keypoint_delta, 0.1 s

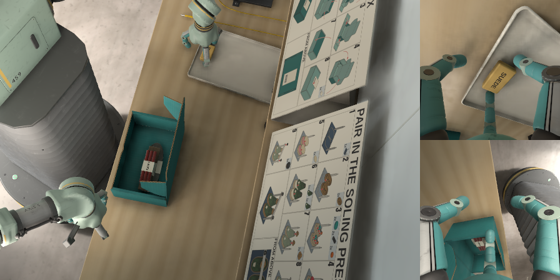R -258 1462 311, 1 100 1, -58 0 81, 74, tips 0 -45 147, 39 23 147, -39 23 146. L 33 1573 898, 0 100 0, 76 0 65, 82, tips 0 49 147, 42 -25 147, -42 -24 147. Base. Camera 1593, 3 94 35, 100 -4 0

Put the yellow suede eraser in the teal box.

R500500500498500504503500497t500500500i501500500m500500500 L500500500483500485517500515t500488500i490506500m510506500 B500500500
